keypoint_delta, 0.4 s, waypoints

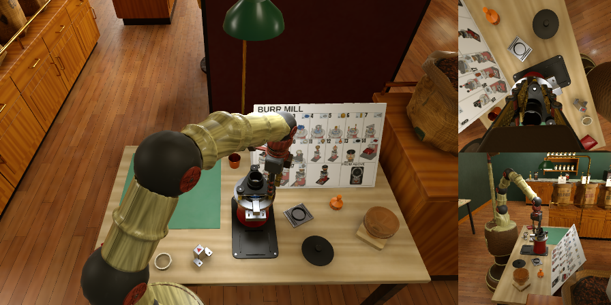R 135 848 605, 0 100 0, -35 0 -94, 32. Base. Camera 1084, -1 75 67, 100 1 0

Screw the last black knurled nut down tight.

R500500501484499489518499510 B500500500
